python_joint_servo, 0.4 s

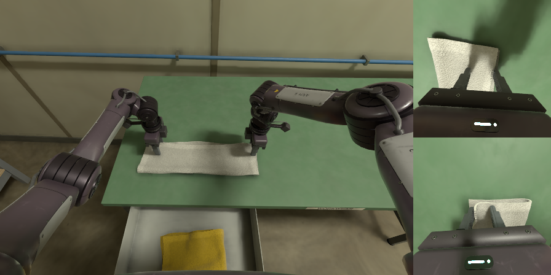R joints 84 16 -125 53 -57 17 45, 596 -186 828, -1 0 -100, -100 2 1, 36. L joints 51 11 -25 36 -75 -63 -10, 608 193 827, 0 0 -100, 100 -3 0, 52. Torso joints 795. Base. Head 0 52. Camera 133 0 1498, 61 0 -79, 0 -100 0
right.servo_j([1.473, 0.272, -2.178, 0.918, -0.989, 0.291, 0.785])
right.gripper.move(0.036)
left.servo_j([0.893, 0.194, -0.437, 0.625, -1.306, -1.102, -0.181])
left.gripper.move(0.052)
torso.move(0.795)
base.move(0.000, 0.000, 0.000)
head.move(0.000, 0.907)

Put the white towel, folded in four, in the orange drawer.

right.servo_j([1.470, 0.269, -2.180, 0.909, -0.987, 0.294, 0.782])
left.servo_j([0.787, 0.141, -0.189, 0.715, -1.192, -1.325, -0.383])
